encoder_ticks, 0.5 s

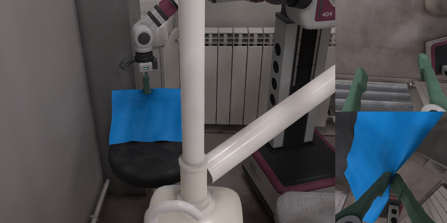R joints -61 76 45 -39 54 5, -6 -679 692, 6 -1 -100, -99 10 -6, 1. L joints 30 66 74 62 -112 -7, 411 569 824, 0 0 -100, 0 -100 0, 100. Torso joints 594. Camera 1366 -892 1446, -83 18 -52, 23 97 -4
1359,2908,2561,1609,2658,2104,1,2395,2802,2887,2751,772,1974,100,594

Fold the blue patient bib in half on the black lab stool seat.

1359,2909,2525,1482,2702,2156,0,2396,2801,2885,2749,772,1972,100,594
